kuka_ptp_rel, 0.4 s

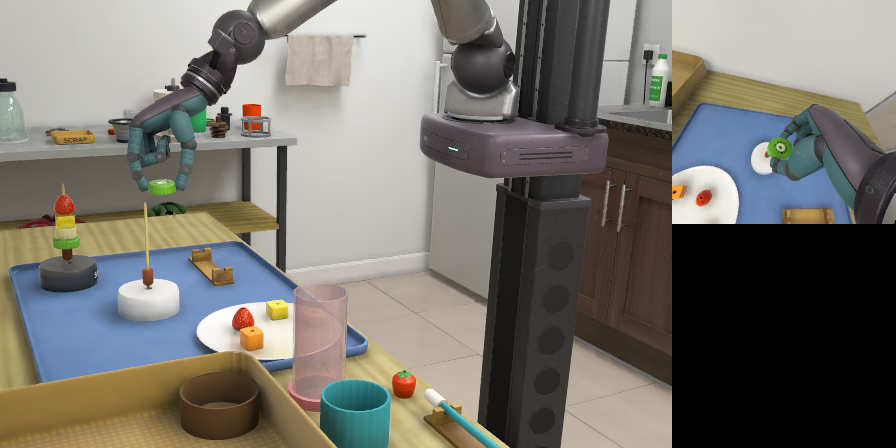R joints -35 48 -24 77 35 18 13, 696 258 187, 5 33 -94, 99 -17 -1, 21, tips 15 20 124, 15 68 126, 7 44 67, -9 41 60, -21 40 54. Torso joints 755. Camera 818 1317 420, -33 -91 -27, -94 33 3

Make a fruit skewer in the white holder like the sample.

PTP_REL {A1 0.84, A2 3.09, A3 0.29, A4 -3.51, A5 0.08, A6 0.34, A7 0.65}
GRIP(5.8)
